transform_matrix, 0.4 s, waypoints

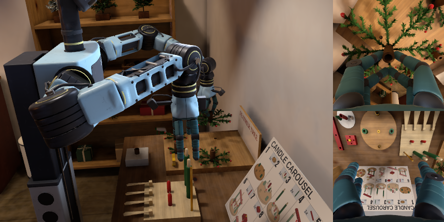R 377 -328 355, 0 0 -100, 0 100 0, 112, tips 19 -66 131, 19 66 131, -19 66 131, -19 -66 131. L 542 277 167, 1 0 -100, -71 -70 -1, 15, tips 19 16 130, 19 -16 130, -19 -6 126, -19 6 126. Base. Camera 305 -1038 752, 4 92 -39, 100 -6 -5
right matrix: -1.000 0.000 -0.003 0.377 0.000 1.000 0.001 -0.328 0.003 0.001 -1.000 0.355; gripper: 0.112; thumb: 0.019 -0.066 0.131; index: 0.019 0.066 0.131; middle: -0.019 0.066 0.131; ring: -0.019 -0.066 0.131
left matrix: 0.701 -0.713 0.009 0.542 -0.713 -0.701 0.002 0.277 0.005 -0.008 -1.000 0.167; gripper: 0.015; thumb: 0.019 0.016 0.130; index: 0.019 -0.016 0.130; middle: -0.019 -0.006 0.126; ring: -0.019 0.006 0.126
base: 0.000 0.000 0.000

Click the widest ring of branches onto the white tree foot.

right matrix: -1.000 0.000 0.000 0.376 0.000 1.000 0.000 -0.327 0.000 0.000 -1.000 0.355
left matrix: 0.707 -0.707 0.000 0.396 -0.707 -0.707 -0.001 0.203 0.001 0.001 -1.000 0.164; gripper: 0.000; thumb: 0.019 0.002 0.124; index: 0.019 0.008 0.119; middle: -0.019 0.006 0.120; ring: -0.019 -0.007 0.120
